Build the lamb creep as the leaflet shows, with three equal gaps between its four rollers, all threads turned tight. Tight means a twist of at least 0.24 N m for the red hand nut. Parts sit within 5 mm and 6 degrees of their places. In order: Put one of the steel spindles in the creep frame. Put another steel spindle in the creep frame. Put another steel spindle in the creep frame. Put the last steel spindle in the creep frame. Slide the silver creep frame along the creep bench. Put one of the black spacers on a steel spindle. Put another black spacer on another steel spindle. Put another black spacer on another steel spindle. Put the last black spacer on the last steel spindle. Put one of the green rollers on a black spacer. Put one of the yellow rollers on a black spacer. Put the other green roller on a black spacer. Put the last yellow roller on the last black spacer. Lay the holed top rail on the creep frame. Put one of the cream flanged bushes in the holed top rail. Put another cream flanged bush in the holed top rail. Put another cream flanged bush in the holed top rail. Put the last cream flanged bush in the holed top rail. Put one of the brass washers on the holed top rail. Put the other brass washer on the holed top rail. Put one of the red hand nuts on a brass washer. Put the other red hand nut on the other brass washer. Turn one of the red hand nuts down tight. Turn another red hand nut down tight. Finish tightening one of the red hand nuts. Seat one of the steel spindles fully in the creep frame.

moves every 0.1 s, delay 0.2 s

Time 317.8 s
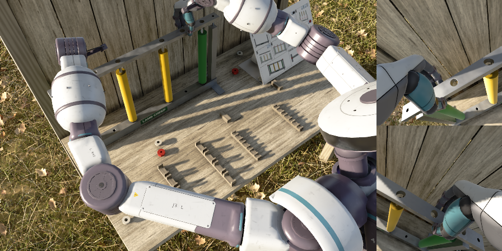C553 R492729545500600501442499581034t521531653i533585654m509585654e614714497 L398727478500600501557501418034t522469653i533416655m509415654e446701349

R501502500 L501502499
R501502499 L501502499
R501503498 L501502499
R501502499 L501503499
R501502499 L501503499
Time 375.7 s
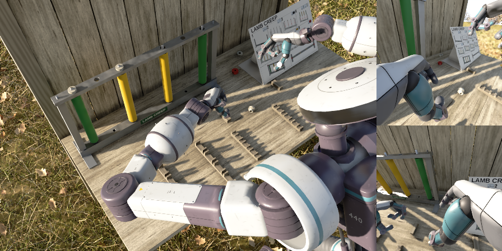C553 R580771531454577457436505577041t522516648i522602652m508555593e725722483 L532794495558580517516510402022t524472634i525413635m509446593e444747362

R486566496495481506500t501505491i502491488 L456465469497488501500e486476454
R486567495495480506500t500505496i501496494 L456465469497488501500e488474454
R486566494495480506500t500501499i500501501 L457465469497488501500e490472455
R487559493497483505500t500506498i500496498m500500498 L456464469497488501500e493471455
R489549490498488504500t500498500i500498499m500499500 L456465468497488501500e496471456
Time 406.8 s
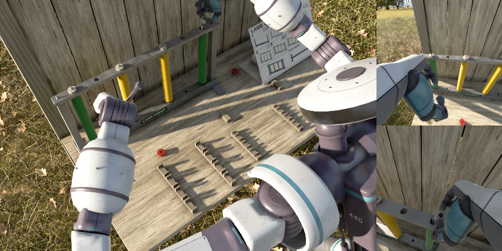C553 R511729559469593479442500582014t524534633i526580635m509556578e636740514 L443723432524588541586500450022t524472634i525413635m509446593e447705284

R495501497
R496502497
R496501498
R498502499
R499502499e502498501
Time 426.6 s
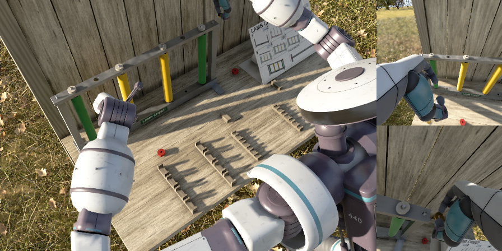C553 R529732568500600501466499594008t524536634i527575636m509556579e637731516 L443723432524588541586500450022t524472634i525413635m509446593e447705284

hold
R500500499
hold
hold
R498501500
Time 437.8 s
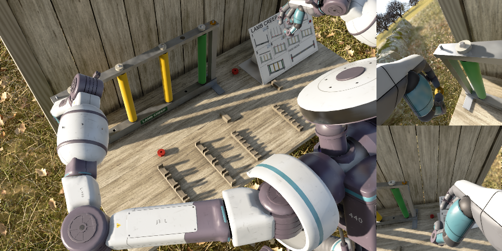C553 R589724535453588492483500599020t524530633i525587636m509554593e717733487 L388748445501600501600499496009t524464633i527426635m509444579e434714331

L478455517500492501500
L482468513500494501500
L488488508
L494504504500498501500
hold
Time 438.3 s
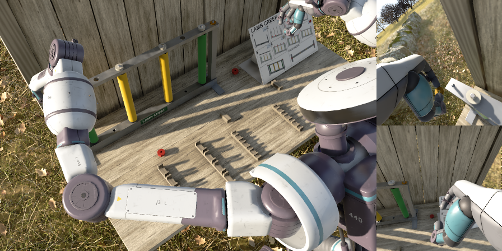C553 R589724536453588492483500599020t524530633i525587636m509554593e717733487 L377728453501600501600499508009t524464633i527426635m509444579e434707347

L499504500
L500500500500500501500
hold
L500500501
L499501503
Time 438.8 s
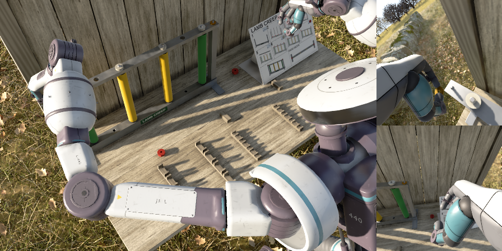C553 R589724535453588492483500599020t524530633i525587636m509554593e717733487 L377731453500600501600500509009t524464633i527426635m509444579e434708348

L499501505
L499502505
L499501505
L500501505
L500501506
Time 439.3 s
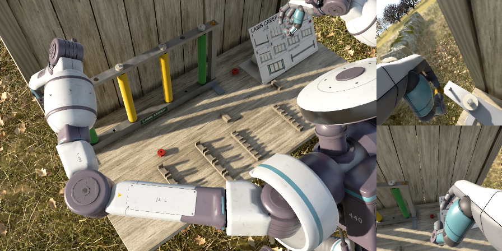C553 R589724535453588492483500599020t524530633i525587636m509554593e717733487 L376731456500600501600500509009t524464633i527426635m509444579e435708350

L499501506
L499501506
L499501505
L499501505
L499501505
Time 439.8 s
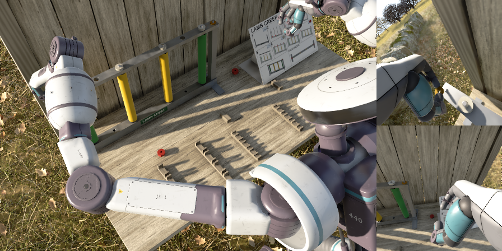C553 R589724535453588492483500599020t524530633i525587636m509554593e717733487 L376732459500600501600500509009t524464633i527426635m509444579e435708353

L499501506
L499501506
L500502505
L500502503
L500502501
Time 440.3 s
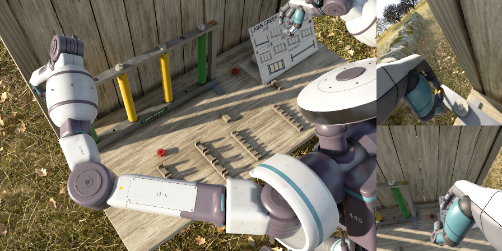C553 R589724535453588492483500599020t524530633i525587636m509554593e717733487 L375732461500600501600500509009t524464633i527426635m509444579e435708356

L500502500e500498498
L500502500
L500502500
L500503500
L500503500
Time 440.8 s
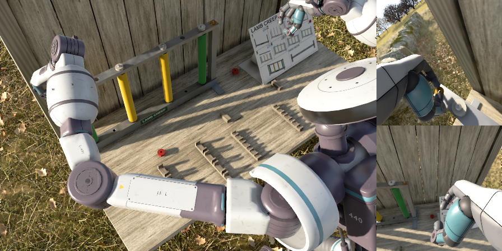C553 R589724535453588492483500599020t524530633i525587636m509554593e717733487 L375734461500600501600500509009t524464633i527426635m509444579e435708356

L500502500
L500503500
L500504500
L500505500
L500504500
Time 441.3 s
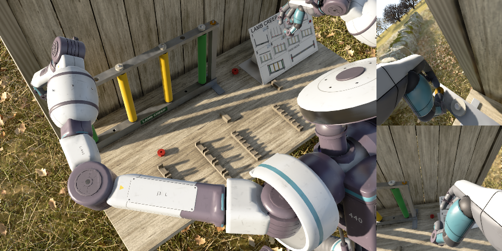C553 R589724535453588492483500599020t524530633i525587636m509554593e717733487 L375735461500600501600500509009t524464633i527426636m509444579e435709355

hold
L500501500
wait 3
Rt500497505i500505506m499500505
Rt500486515i501518516m498506526
Rt500471519i503532518m498535552
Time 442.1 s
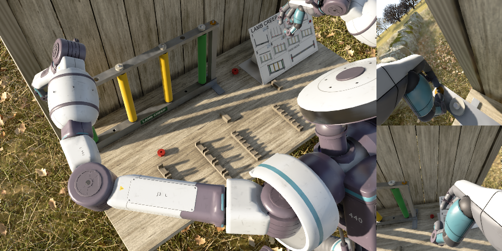C553 R589724535453588492483500599021t524529634i525588637m509554594e717733487 L375736461500600501600500509009t524464633i527426636m509444579e435709355

Rt498462513i505535510m501563553
Rt499472505m502562534
Rt498486500i506506501m502545510
Rt499494499i505503500m501522501
hold
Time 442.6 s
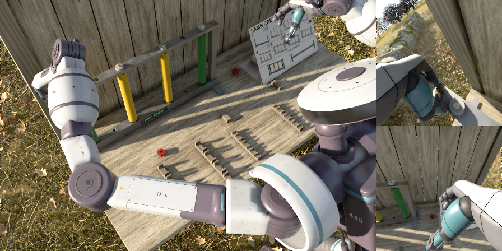C553 R589724535453588492483500599115t523489653i530628654m509620655e717733487 L375736461500600501600500509009t524464633i527426636m509444579e435709355

hold
hold
R503509509500500498500t499508502i500497501m500496500 Lt501497499i501504498
R505519520501501495500t499512502i500493501m500493500 Lt500501500i500501500
R508532533501501492500t499515502i500490501m500490500 L500500501i500499500
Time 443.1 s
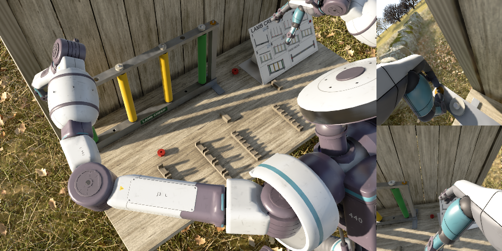C553 R590726538455589492483500599118t522490653i534628654m509628655e717733487 L375736461500600501600500509009t524464634i527426635m509444579e435709355

R510540542502501490500t500513500i500490500m500489500
R512546546502502489500t500510500i500491500m500489500 L500500501t500501500i500497500m500500501
R512545545502502489500t500509500i500490500m500489500 L500498500t500504500i499493500m500501507
R510538539502501490500t500509500i500490500m500489500 L500495500t500507501i498490500m500502509
R508530531502501492500t500510500i500490500m500489500 L500491500t500506500i499491499m500502509
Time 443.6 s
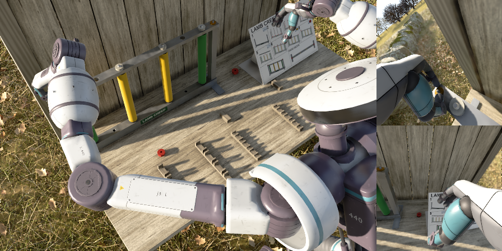C553 R595748559471596495485501599083t521508654i534611655m509612655e713739488 L375736462500600501600500509014t524467633i526421636m509445583e435709355

R506521522502501494500t500509500i500490500m500489500 L500486500t500503500i499495500m500500507
R504514514502501496500t500508500i500490500m500489500 L501482499t500499499i500498500
R502506507t500508500i500489500m500489500 L504478497501501500500m500499503
Rt500508500i500490500m500494500 L510478494502503499500e498490491
Rt500502500i500495500m500494500 L525483487505507499500
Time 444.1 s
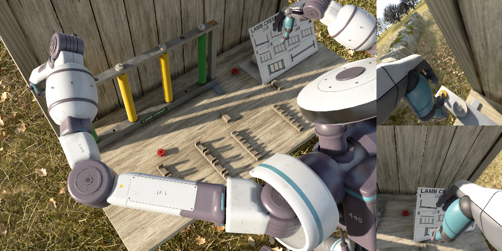C553 R598756568479598497486500599053t521521654i534595655m509594655e709742490 L376727461500600502600500508020t524470633i525414635m509446592e435707356

Rt500502500i500497500 L542489479509511498500
Rt500501499i500497499m500497499 L551496473511513497500
Rt500506499i500496499m500497499 L553497472511514496500e500509437
R500500500t500501500i500499500m500500499 L553499474511515496500e503504438
Ri500501500m500501500 L553499475511515496500
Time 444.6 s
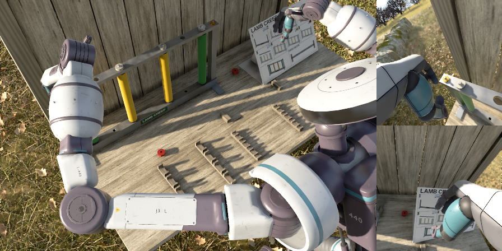C553 R598756568479598498486499599042t521527653i534589654m509589654e709742490 L399723451504598517599498487020t524470633i525414635m509446593e434709332

L553501474511514495500
Ri500501500 L553499474511514495500
L553499474511514496500
L552500475511514496500
L545500478510513496500
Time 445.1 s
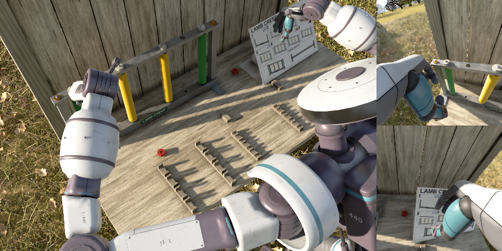C553 R598756568478598498486499599044t521526653i534590654m509590654e709742490 L425723440513594532594499465020t524470633i525414635m509446593e439709302

L535500483508510496500
L524500488505507497500
L516500493504505498500
L508500497502503498500
hold
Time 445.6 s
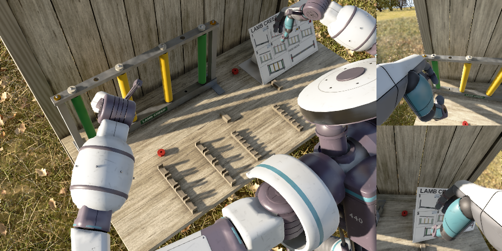C553 R598756568479598498486499599044t521526653i534590655m509590654e709742490 L442723432523588541587501450020t524470633i525414635m509446593e446706285

hold
hold
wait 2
Lt501503505i500495506m499500505
Lt501514515i501482516m498494527
Lt500528520i502467518m498466553
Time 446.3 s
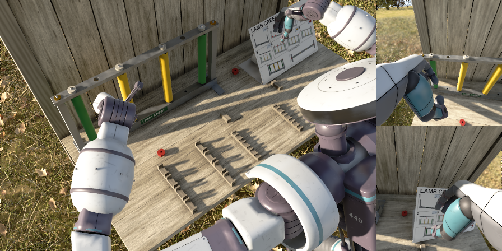C553 R598756568479598498486499599044t521526653i534590655m509590654e709742490 L443723432524588541586500450020t524470633i525414636m509446593e447706284

Lt497537513i504464510m501437553
Lt499528504i506477502m502433533
Lt498515499i506493500m502459508
Lt499507499i505497500m501480501
Lm500492500
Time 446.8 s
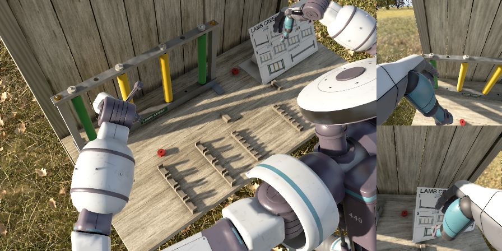C553 R598756568479598498486499599044t521526653i534590655m509590654e709742490 L443723432524588541586500450112t523509653i530372654m509382655e447706284

hold
hold
B500502500
B500506500
B500513500
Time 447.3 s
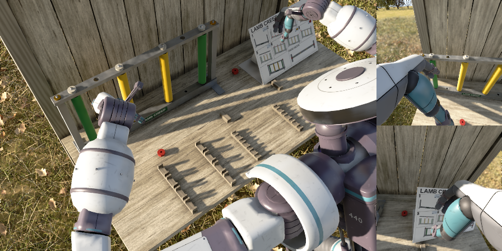C553 R598756568479598498486499599044t521526653i534590655m509590654e709742490 L442723432524588541586500450119t522514652i534370654m509370655e447706284

B499520501
B499526501
B499530501
B500534501
B499536501
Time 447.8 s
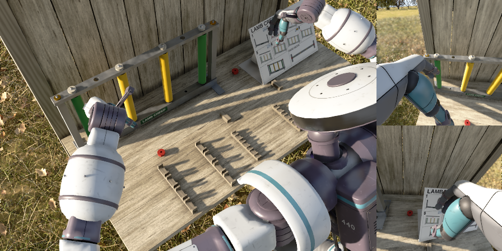C553 R589756562479598498486499599044t521526653i534590655m509590654e700742484 L434723425524588541587500450119t522514652i534370654m509370655e438706277

B499536501
B499535500
B500532501
B499528501
B499523501
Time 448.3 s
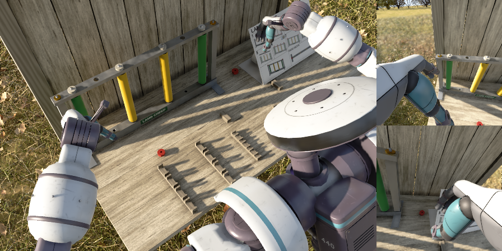C553 R573756550479598498486499599044t521526653i534590655m509590654e685742473 L419723414524588541587500450119t522514652i534370654m509370655e424706266

B500518500
B500511500
L501500501
hold
hold
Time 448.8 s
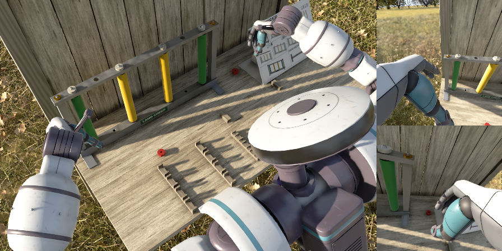C553 R566756546479598498486499599044t521526653i534590655m509590654e678742469 L412723408524588541587499450119t522514652i534370654m509370655e417706261

hold
hold
hold
hold
hold
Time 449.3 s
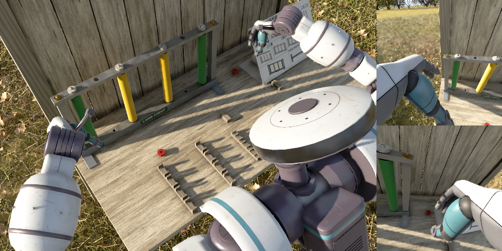C553 R567756546479598498486499599044t521526653i534590655m509590654e679742469 L412723409524588541587500450119t522514652i534370654m509370655e418706261

R500501501 L501501501i500501500
R499505503500500499500 L504508504499500501500t500496501i500504501m500504500
R496510506500500498500 L509517507498500501500t500493502i500507501m500507500
R494516511500500497500 L515528513496499502500t500490501i500509501m500510500
R493521515501500496500 L519536517495499503500t500489500i500510500m500511500
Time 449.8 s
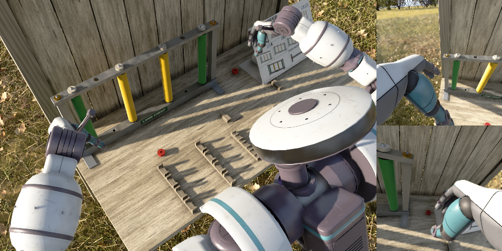C553 R566758547480598498486500599044t521526653i534590655m509590654e677743469 L414726410523589540587500450117t522511653i534374655m509373655e417707262

R492523516501500496500 L521541519494499503500t500489500i500510500m500511500
R492523516501500496500 L521541518494499503500t499490500i500510500m500511500
R492523515501500496500 L522540517494499503500t499490500i500510500m500511500
R492523515501500496500 L522540517494499503500t500489500i500511500m500511500e490515533
R492523515501500496500 L521539518494499503500t500489500i500511500m500511500e491517535
